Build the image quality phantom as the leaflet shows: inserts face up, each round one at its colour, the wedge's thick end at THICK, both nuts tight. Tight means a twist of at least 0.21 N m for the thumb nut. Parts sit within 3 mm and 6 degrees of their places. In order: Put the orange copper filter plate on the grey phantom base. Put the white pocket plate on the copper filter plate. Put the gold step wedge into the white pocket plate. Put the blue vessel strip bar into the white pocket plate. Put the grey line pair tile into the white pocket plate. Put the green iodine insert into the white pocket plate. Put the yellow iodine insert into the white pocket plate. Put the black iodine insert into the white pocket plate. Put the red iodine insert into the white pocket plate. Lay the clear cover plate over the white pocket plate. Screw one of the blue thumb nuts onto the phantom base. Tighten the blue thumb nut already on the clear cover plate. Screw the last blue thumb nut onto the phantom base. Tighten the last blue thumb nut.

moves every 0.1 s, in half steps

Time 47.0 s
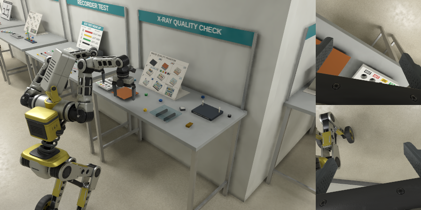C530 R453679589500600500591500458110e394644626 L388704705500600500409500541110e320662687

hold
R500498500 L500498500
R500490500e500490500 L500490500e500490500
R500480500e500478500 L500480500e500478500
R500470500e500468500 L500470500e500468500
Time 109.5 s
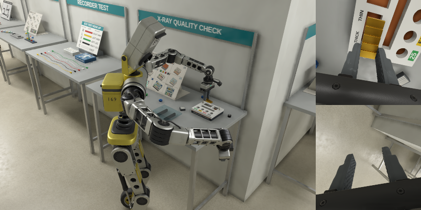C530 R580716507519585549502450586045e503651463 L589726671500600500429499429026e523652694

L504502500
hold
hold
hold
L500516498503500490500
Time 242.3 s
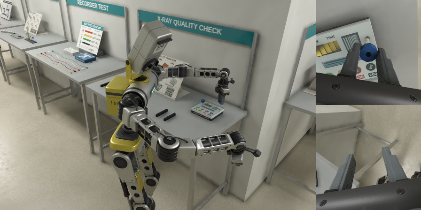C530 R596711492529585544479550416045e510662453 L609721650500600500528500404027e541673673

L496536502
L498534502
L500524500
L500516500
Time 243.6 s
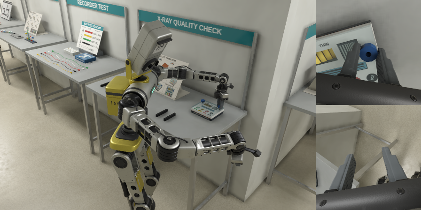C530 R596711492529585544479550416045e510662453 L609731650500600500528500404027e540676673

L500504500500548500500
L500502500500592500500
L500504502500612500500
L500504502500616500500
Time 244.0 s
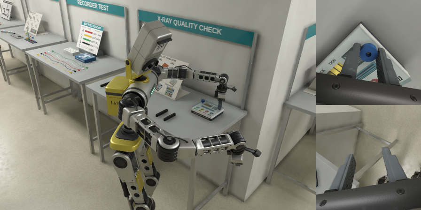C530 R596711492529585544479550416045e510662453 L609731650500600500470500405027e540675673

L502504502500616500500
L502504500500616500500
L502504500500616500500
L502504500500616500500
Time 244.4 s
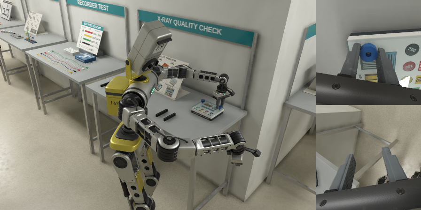C530 R596711492529585544479550416045e510662453 L609731650500600500412500453027e541674673

L502504500500616500500
L502504500500616500500
L502504500500616500500
L502504500500618500500
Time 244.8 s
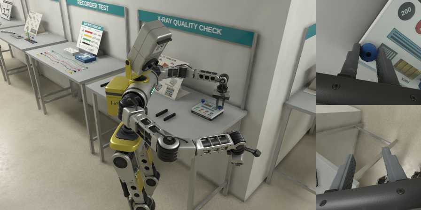C530 R596711492529585544479550416045e510662453 L609731650500600500413500549027e541673673

L502504500500616500500
L502504500500616500500
L502504500500616500500
L502504500500608500500
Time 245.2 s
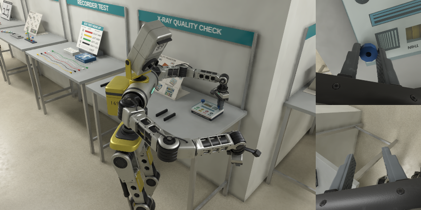C530 R596711492529585544479550416045e510662453 L609731650500600500484500599027e541672673

L502504500500568500500
hold
hold
L502502500500500500500
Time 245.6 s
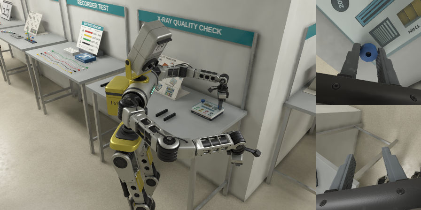C530 R596711492529585544479550416045e510662453 L609731650500600500514500599027e542671673

L502504500500500500510
L502504500500500500509
hold
L500500500
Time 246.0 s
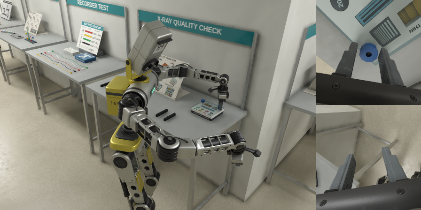C530 R596711492529585544479550416045e510662453 L610732650500600500514500599036e542672673

L498498500500490500500
L500498500500450500500
L500500502500408500500
L500500502500390500500
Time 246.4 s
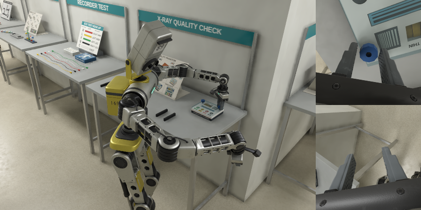C530 R596711492529585544479550416045e510662453 L610732650500600500467500594036e542672673

L500500500500388500500
L500500500500388500500
L498500500500386500500
L498500500500386500500
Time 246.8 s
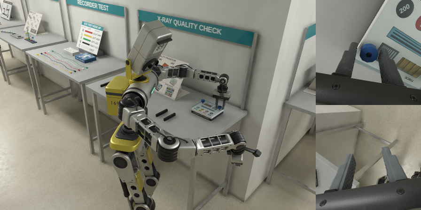C530 R596711492529585544479550416045e510662453 L609732650500600500407500536036e541673673

L498500500500386500500
L500500500500386500500
L500500500500388500500
L498500500500388500500
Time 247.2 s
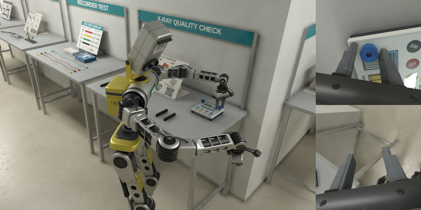C530 R596711492529585544479550416045e510662453 L609732650500600500412500452036e541674673

L498500498500386500500
L500500500500386500500
L500502498500388500500
L500500498500386500500
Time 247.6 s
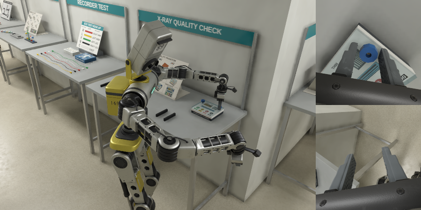C530 R596711492529585544479550416045e510662453 L609732650500600500480500402036e540675673

L500500498500386500500
L500500500500388500500
L500500500500388500500
L502500500500386500500
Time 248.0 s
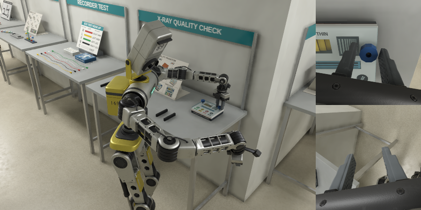C530 R596711492529585544479550416045e510662453 L609732650500600500562500422036e540676673

L502500498500386500500
L500500498500386502500
L500500500500386502500
L502502502502388500500
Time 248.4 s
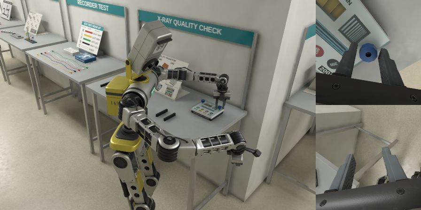C530 R596711492529585544479550416045e510662453 L609732650500600500599500487036e541678672

L502500500500388500500
L500500500500386500500
L500500502500394500500
L500500500500436500500
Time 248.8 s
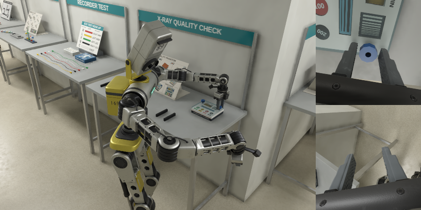C530 R596711492529585544479550416045e510662453 L610732650500600500572500569036e541680671

L500500500500478500500
hold
hold
L500500500500500500464
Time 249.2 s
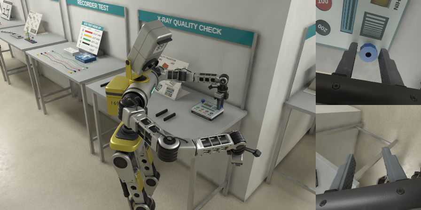C530 R596711492529585544479550416045e510662453 L609732650500600500569500572036e540680671

hold
hold
hold
L500500500500508500500
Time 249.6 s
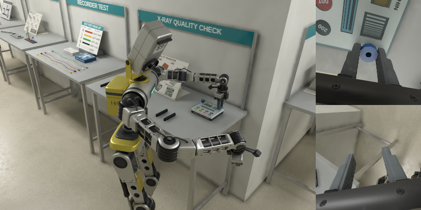C530 R596711492529585544479550416045e510662453 L609732650500600500570500572027e540680671

L500500500500550500500
L500500500500592500500
L500500500500610500500
L500500500500612500500
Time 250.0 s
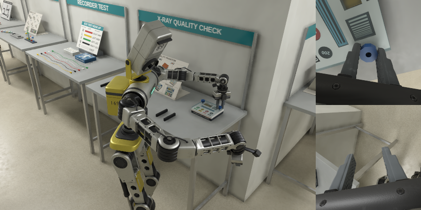C530 R596711492529585544479550416045e510662453 L609732650500600500599500512027e541679671

L500500500500612500500
L500500500500614500500
L500500500500614500500
L500500500500614500500
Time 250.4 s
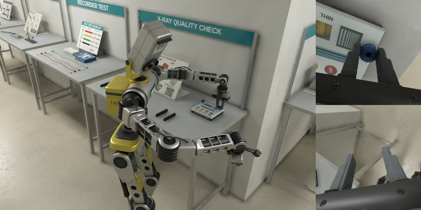C530 R596711492529585544479550416045e510662453 L609732650500600500580500440027e540677672

L500500500500614500500
L500500500500614500500
L500500502500614500500
L500500502500612500500
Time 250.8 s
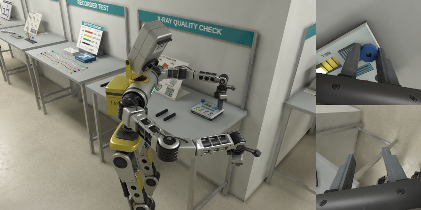C530 R596711492529585544479550416045e510662453 L609732650500600500495500400027e540675673

L502500500500612500500
L502500500500614500500
L502500500500614500500
L502500500500614500500
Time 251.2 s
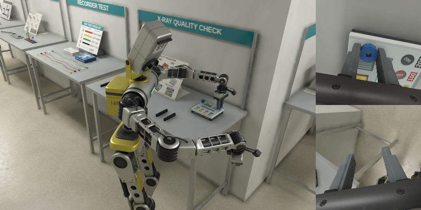C530 R596711492529585544479550416045e510662453 L609732650500600500421500439027e541674673

L502500500500614500500
L502500500500614500500
L502500500500614500500
L502500500500612500500
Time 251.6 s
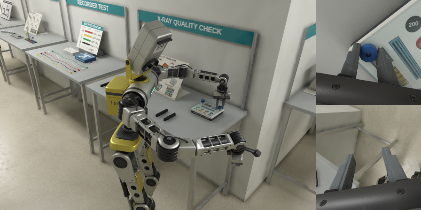C530 R596711492529585544479550416045e510662453 L609732650500600500402500522027e541673673

L502500500500612500500
L502500500500614500500
L502500498500614500500
L502500498500614500500
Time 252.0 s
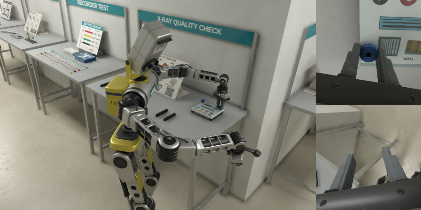C530 R596711492529585544479550416045e510662453 L609732650500600500454500589027e541672673

L500500498500614500500
L500500498500606500500
L500500500500566500500
hold
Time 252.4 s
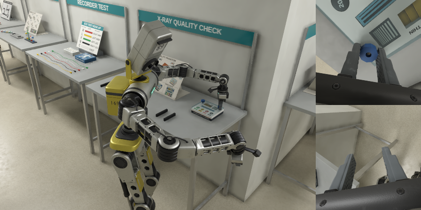C530 R596711492529585544479550416045e510662453 L610732650500600500513500599027e542671673

hold
hold
L500500500500500500510
hold
hold
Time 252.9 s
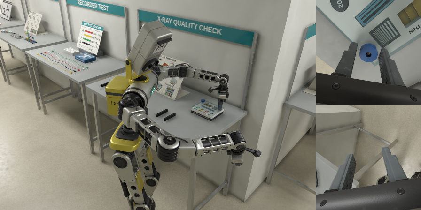C530 R596711492529585544479550416045e510662453 L610732650500600500514500599037e542671673

hold
L500500500500474500500
L500500500500428500500
L500500500500396500500
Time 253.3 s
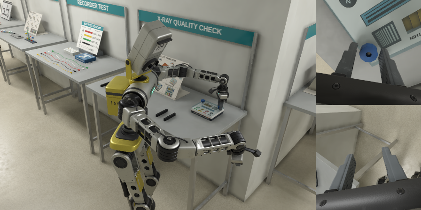C530 R596711492529585544479550416045e510662453 L610732650500600500488500599037e541672673

L500500502500388500500
L500500502500388500500
L500500500500386500500
L498502500500386500500
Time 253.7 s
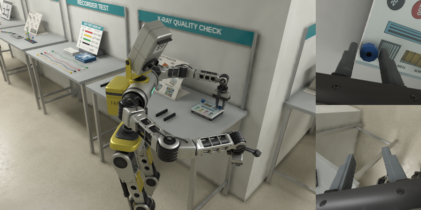C530 R596711492529585544479550416045e510662453 L610732650500600500417500555037e541673673

L498500500500386500500
L498500500500386500500
L498500500500388500500
L500500500500388500500
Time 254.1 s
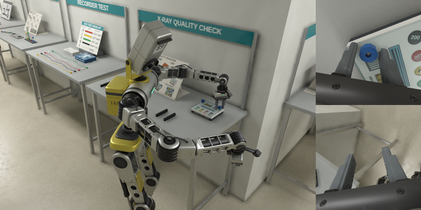C530 R596711492529585544479550416045e510662453 L609732650500600500404500472037e541674673

L500500498500386500500
L500500498500386500500
L500500498500388498500
L500502500500388500500
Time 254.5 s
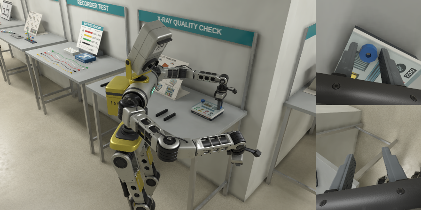C530 R596711492529585544479550416045e510662453 L609732650500600500459500409037e540675673

L500500500500386500500
L500500498500386500500
L500500498500386500500
L500500500500386500500
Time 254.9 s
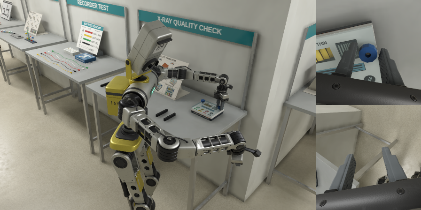C530 R596711492529585544479550416045e510662453 L609732650500600500534500406037e540676673

L500500500500388500500
L500500500500388500500
L502500500500386500500
L502500500500386500500
